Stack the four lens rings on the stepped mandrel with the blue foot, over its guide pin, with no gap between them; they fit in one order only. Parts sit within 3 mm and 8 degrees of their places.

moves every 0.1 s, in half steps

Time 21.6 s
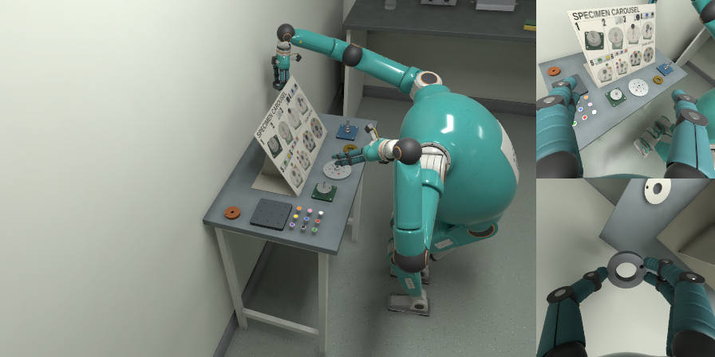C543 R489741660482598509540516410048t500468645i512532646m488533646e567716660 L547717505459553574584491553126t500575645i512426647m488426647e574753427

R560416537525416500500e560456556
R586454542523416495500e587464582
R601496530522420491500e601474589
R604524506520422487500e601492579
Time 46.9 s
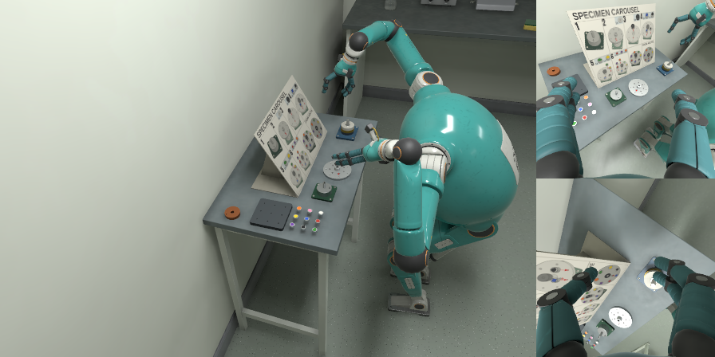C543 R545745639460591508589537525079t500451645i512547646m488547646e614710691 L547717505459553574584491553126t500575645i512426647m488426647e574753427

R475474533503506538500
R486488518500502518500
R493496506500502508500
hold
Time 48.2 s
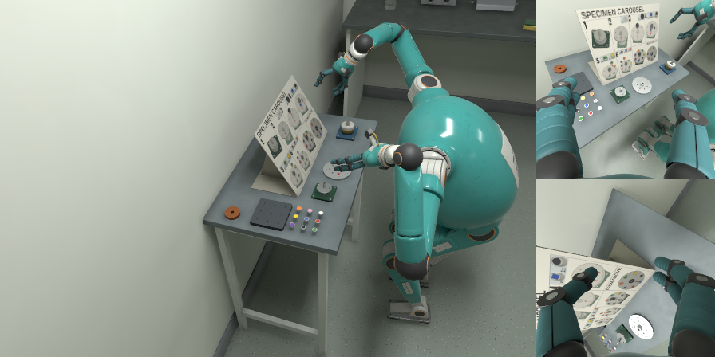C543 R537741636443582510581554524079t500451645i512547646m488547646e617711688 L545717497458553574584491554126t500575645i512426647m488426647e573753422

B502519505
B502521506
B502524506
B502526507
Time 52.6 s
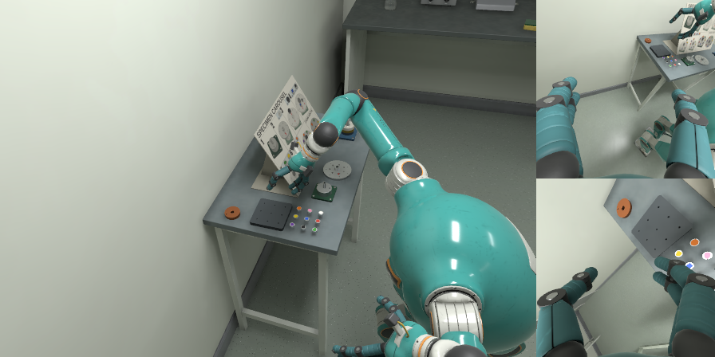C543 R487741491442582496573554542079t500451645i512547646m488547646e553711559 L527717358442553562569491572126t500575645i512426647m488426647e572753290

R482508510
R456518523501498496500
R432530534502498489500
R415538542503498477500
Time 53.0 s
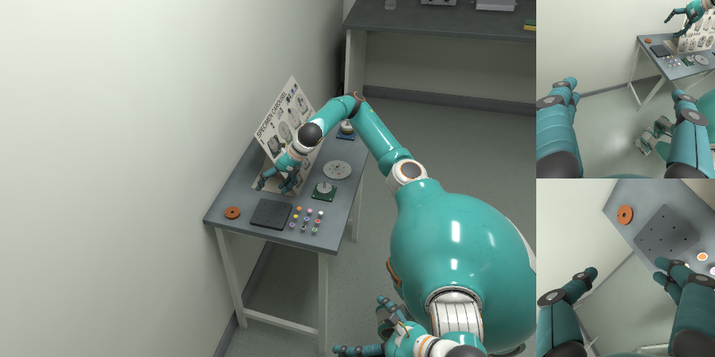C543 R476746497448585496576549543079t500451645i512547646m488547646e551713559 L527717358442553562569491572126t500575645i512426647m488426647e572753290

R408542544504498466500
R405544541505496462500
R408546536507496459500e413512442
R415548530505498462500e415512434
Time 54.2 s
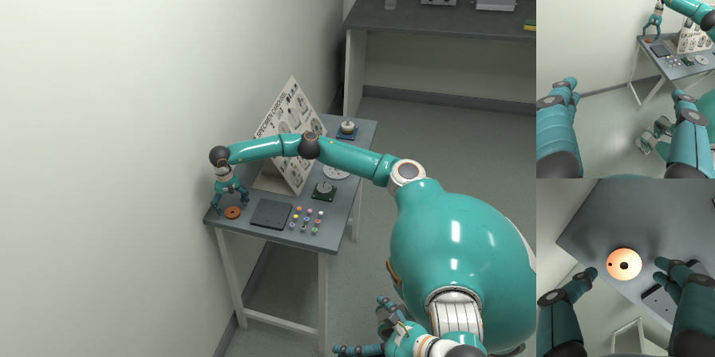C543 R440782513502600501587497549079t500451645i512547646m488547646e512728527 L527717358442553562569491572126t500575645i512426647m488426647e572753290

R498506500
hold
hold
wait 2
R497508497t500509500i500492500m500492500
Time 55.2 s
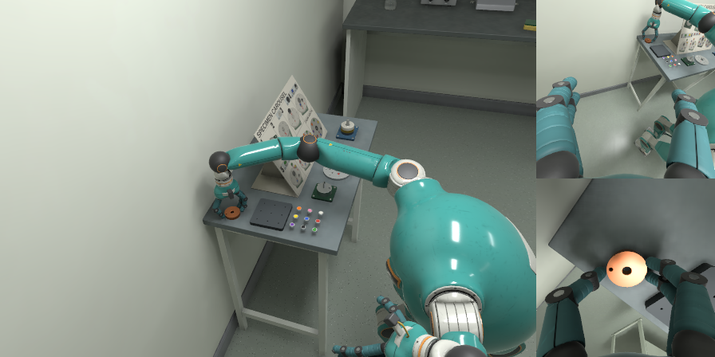C543 R439787512502600501587497549052t500465645i512534646m488534647e511730526 L527717358442553562569491572126t500575645i512426647m488426647e572753290

R500508500t500505499i500496499m500496499
R498506500t500515496i500489498m500490498
Rt500525492i500482495m500482495
Rt500525492i500480495m500480495
Rt500527492i500477495m500477495
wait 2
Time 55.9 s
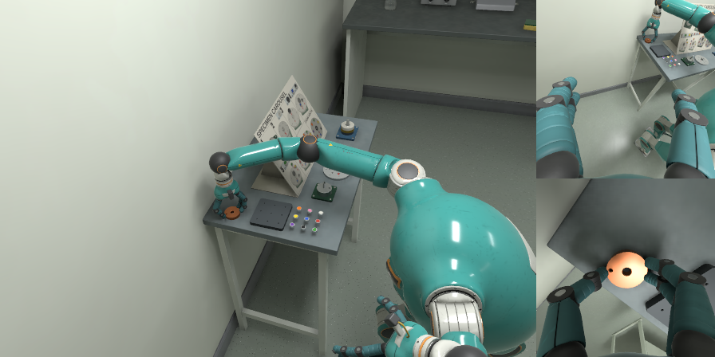C543 R439787512502600501587497549049t500468645i512533646m488533646e511731526 L528717358442553562569491572126t500575645i512426647m488426647e572753290

R502492500
R504474499500500502500
R507436496502500508500
R512400491505500513500
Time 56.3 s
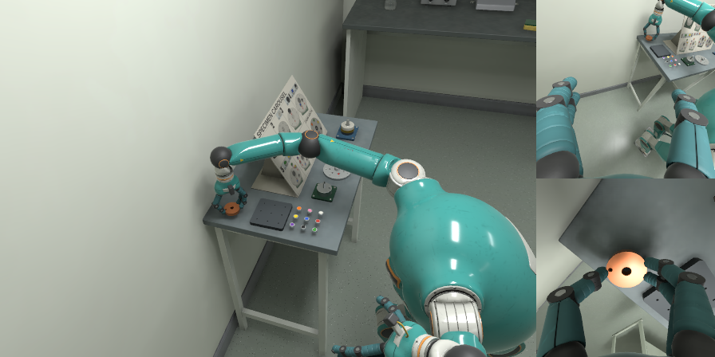C543 R440778512499600503587500549049t500467645i512533646m488533646e513728528 L527717358442553562569491572126t500575645i512426647m488426647e572753290

R518376490511500522500
R520368489515502529500
R522368489514510534500
R524368490511522537500
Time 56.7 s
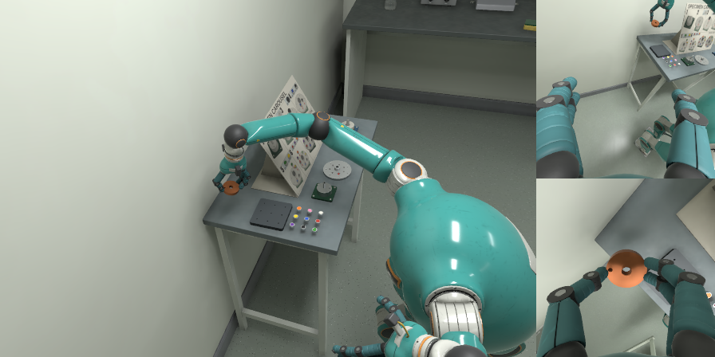C543 R444750509476596514588515545049t500467645i512533646m488533646e520715535 L527717358442553562569491572126t500575645i512426647m488426647e572753290

R531372499503538540500e545444526
R542378511496550544500
R562404537491556547500
R580434559487554548500
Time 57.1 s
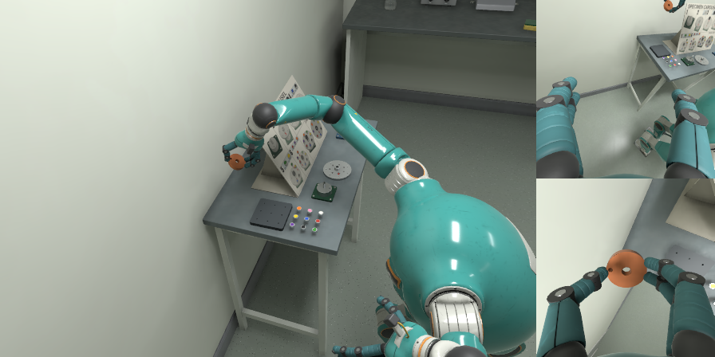C543 R454726515452584525588547511049t500467645i512533646m488533646e532705544 L527717358442553562569491572126t500575645i512426647m488426647e572753290

R592474579482552547500
R597502588478550544500
R595514591471548535500
R595512591466546529500
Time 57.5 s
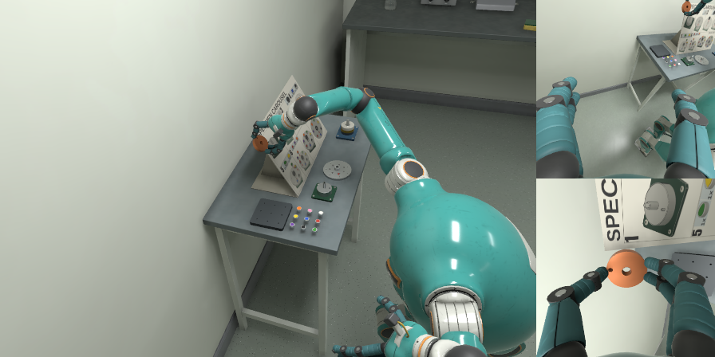C543 R475726534438572531566569470049t500467645i512533647m488533647e559711561 L527717358442553562569491572126t500575645i512426647m488426647e572753290

R596508593462544523500
R596504593461544519500
R594502593459544518500e624538512
R594502593459544518500e620546503
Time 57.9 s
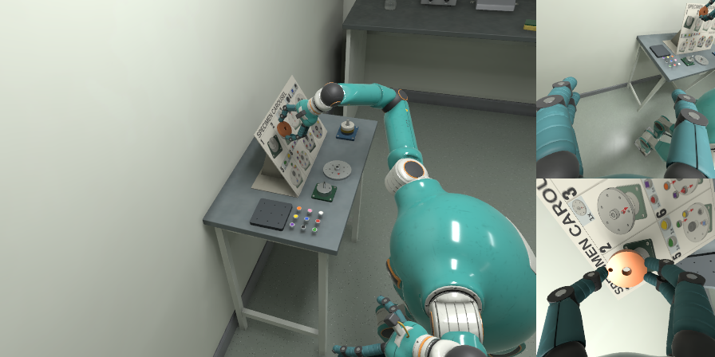C543 R493726552437571531542565437049t500467645i512533647m488533647e588718567 L527717358442553562569491572126t500575645i512426647m488426647e572753290

R594502593459544518500e609548493
R594500595458544514500e593544486
R592498595456546504500e567532486
R592500594454546496500e542516488
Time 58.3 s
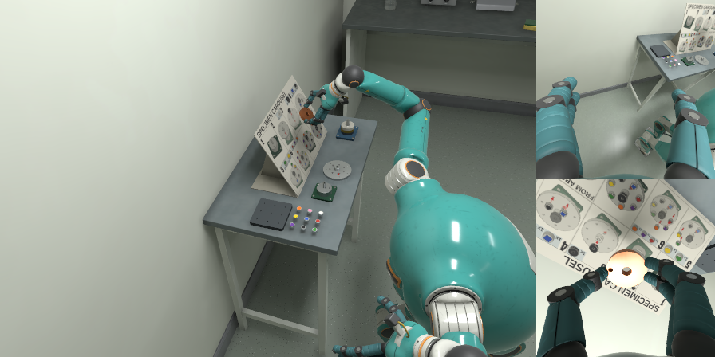C543 R514727572440575529509542410049t500467645i512533647m488533647e609727564 L528717358442553562569491572126t500575645i512426647m488426647e572753290

R592500594455546490500e527506492
R592498594460542487500e513496495
R590500594469532481500e501488498
R590504596478520476500
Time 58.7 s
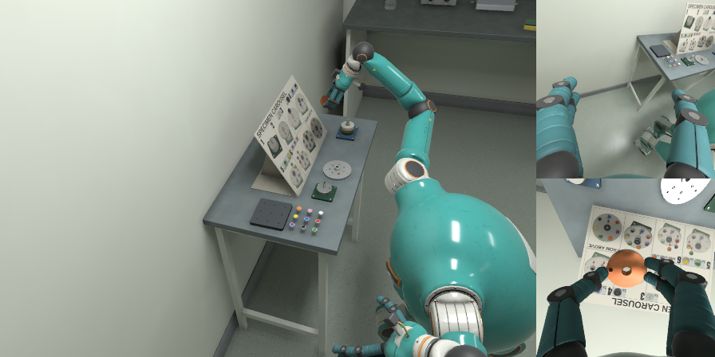C543 R537728595457588519482512402049t500467645i512533647m488533647e613727563 L527717358442553562569491572126t500575645i512426647m488426647e572753290

R585516593483508473500e501464494
R581534590487502470500e502452489
R569560583489500470500e496460493
R552584574489500472500e484482502
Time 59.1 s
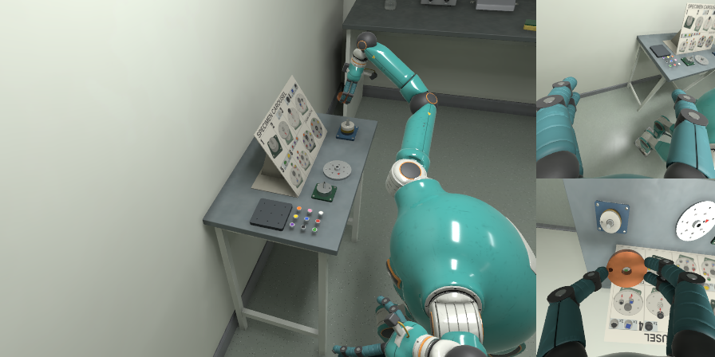C543 R554738614476597509481504402049t500467645i512533647m488533647e613719561 L527717358442553562569491572126t500575645i512426647m488426647e572753290

R532604558489500472500e474500510
R518614543489498472500e468506514
R506604527490498474500e466504512
R500582516491500479500e466506512
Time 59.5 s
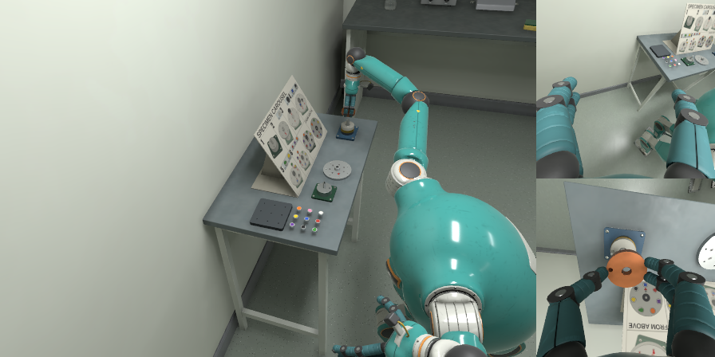C543 R558761622496600500481499402049t500467645i512533647m488533647e606720564 L527717358442553562569491572126t500575645i512426647m488426647e572753290

R498550509495500487500
R499524504
R500508500
hold
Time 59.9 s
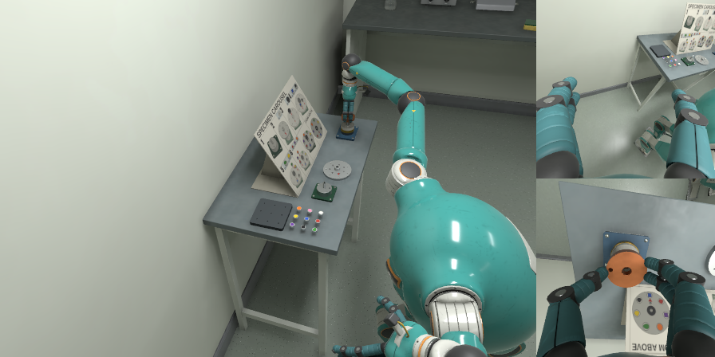C543 R558766623499600498481498402049t500467645i512533647m488533647e603721565 L527717358442553562569491572126t500575645i512426647m488426647e572753290

hold
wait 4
R500500500
R500502502500500498500
R500506502
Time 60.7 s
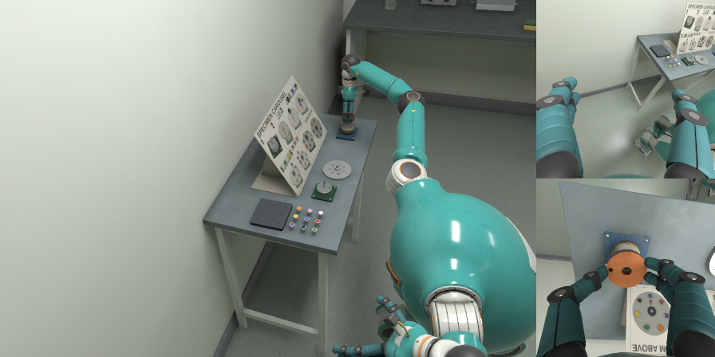C543 R558767623500600498481498402049t500467645i512533647m488533647e603721565 L527717358442553562569491572126t500575645i512426647m488426647e572753290

R500508500
R500508500
R500508500
R500510500
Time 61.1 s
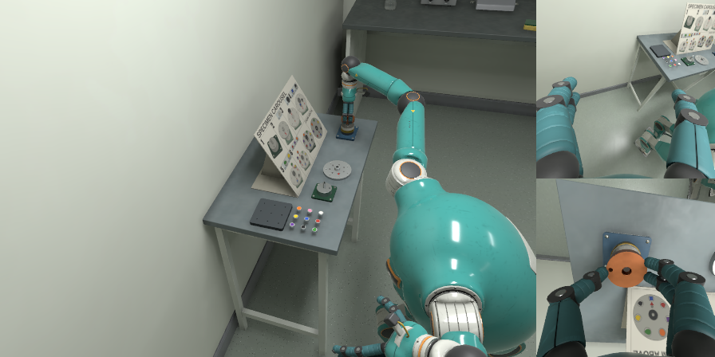C543 R558769623500600498481498402049t500467645i512533647m488533647e603721565 L527717358442553562569491572126t500575645i512426647m488426647e572753290

R500510500
R500508500
R500508500
R500510500
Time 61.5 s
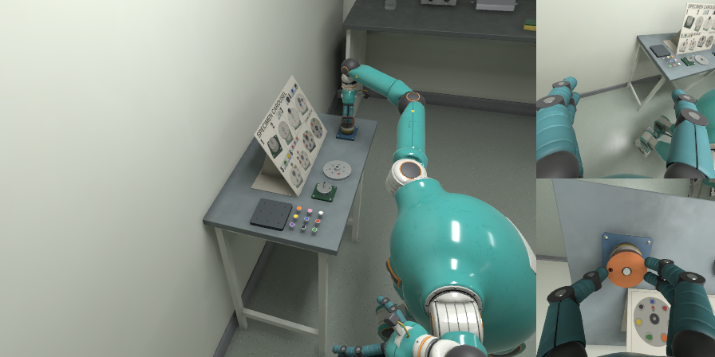C543 R558772623500600498481498402049t500467645i512533647m488533647e604722565 L527717358442553562569491572126t500575645i512426647m488426647e572753290

R500510500
R500508500
R500508498
R500510498
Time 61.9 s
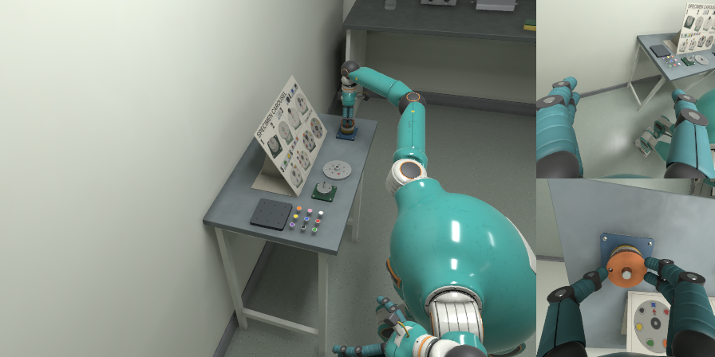C543 R558774623500600498481498402049t500467645i512533647m488533647e604722565 L527717358442553562569491572126t500575645i512426647m488426647e572753290

R500510500
R500506500
R500502500500498500500
hold
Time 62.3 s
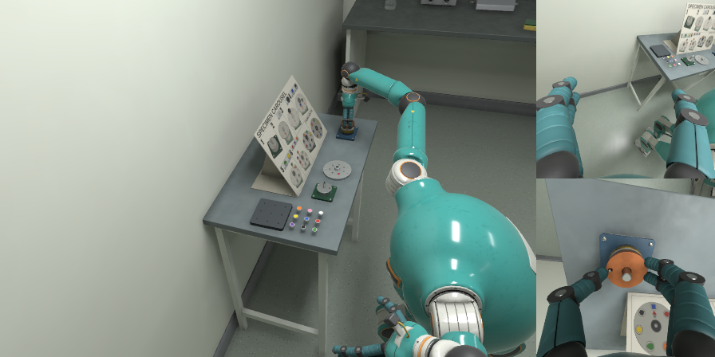C543 R558775623500600498482498402049t500467645i512533647m488533647e604722565 L527717358442553562569491572126t500575645i512426647m488426647e572753290

R500502500500500500500
hold
Rt500514497i500489498m500489498
Rt500501500i500499500m500499500
Rt500499500i500501500m500501500
R500500500t500498500i500503500m500503500
R500494500t500497500i500504500m500504500
R500486500t500492500i500508500m500508500
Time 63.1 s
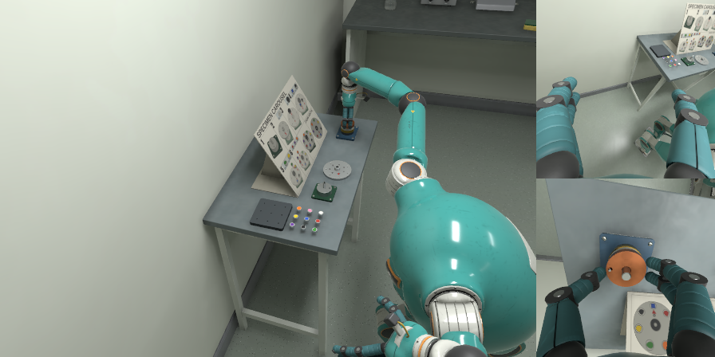C543 R558774623500600498482498402056t500463645i512536647m488536647e604722565 L527717358442553562569491572126t500575645i512426647m488426647e572753290

R500466500t500484500i500514500m500514500
R500440502t500487500i500512500
R498418509507500503500t500492500m500508500e489486498
R495410522517500504500e491486498
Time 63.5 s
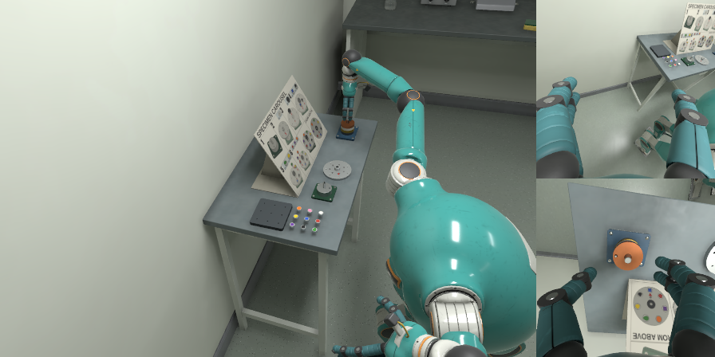C543 R558760625498600502482501402082t500450645i512549647m488549647e602719565 L527717358442553562569491572126t500575645i512426647m488426647e572753290

R492420535528500506500i500501500e497486497
R492442543537500508500
R492464537532500507500
R495480524520500506500
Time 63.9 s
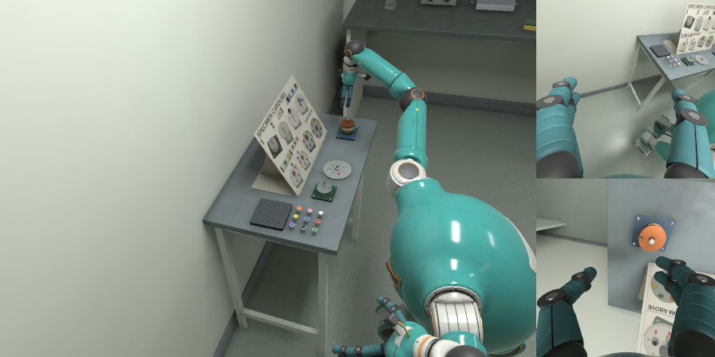C543 R556748633494597524482522404082t500450645i512549647m488549647e604717564 L527717358442553562569491572126t500575645i512426647m488426647e572753290

R497492513511500504500
hold
hold
hold
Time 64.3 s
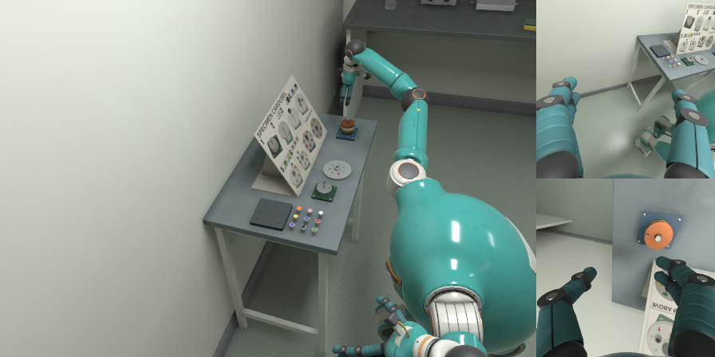C543 R556748634493596527481525405082t500450645i512549647m488549647e605717564 L527717358442553562569491572126t500575645i512426647m488426647e572753290

hold
hold
hold
hold
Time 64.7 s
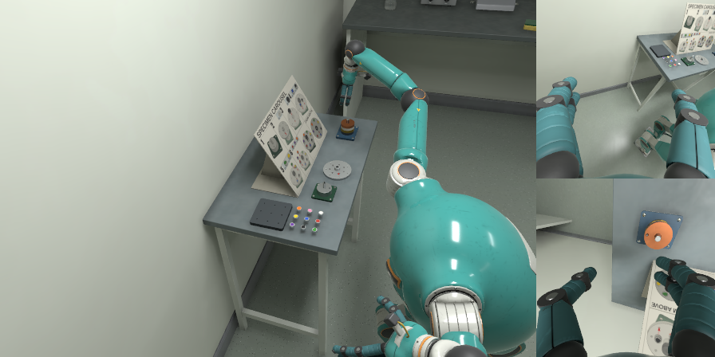C543 R556748634493596527481525405082t500450645i512549647m488549647e605717564 L527717358442553562569491572126t500575645i512426647m488426647e572753290

hold
hold
hold
hold
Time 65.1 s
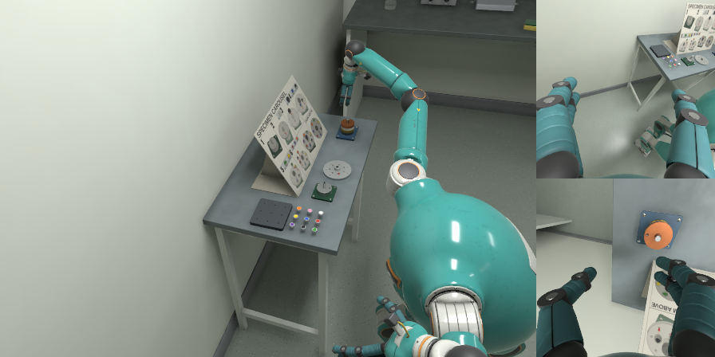C543 R556748634493596527481525405082t500450645i512549647m488549647e605717564 L527717358442553562569491572126t500575645i512426647m488426647e572753290

done
